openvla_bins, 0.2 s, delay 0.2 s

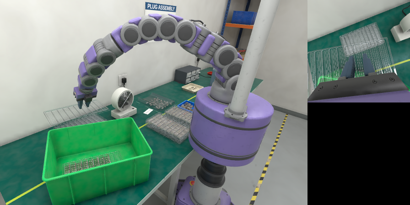R -362 12 927, -37 61 70, 77 -23 60, 27. Base. Camera 1434, 7 -89 -45

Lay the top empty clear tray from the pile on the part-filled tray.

149 144 101 129 138 135 63 128 128 128
